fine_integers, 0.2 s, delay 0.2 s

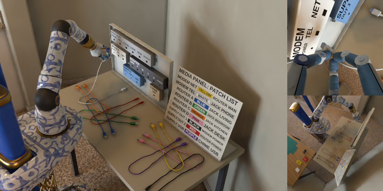R 678 246 978, 63 -6 -78, -74 24 -62, 5, tips 0 -18 147, 7 0 142, -7 0 142. Base. Camera -570 -1078 2030, 62 50 -60, 63 -78 0
67782,24556,97783,-15589,20433,-6193,549,0,-1830,14681,721,7,14160,-672,-6,14154,0,0,0

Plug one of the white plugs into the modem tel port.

69296,24251,96927,-15606,20380,-6125,698,0,-1697,14699,-771,-292,13258,813,-300,13246,-3,5,0
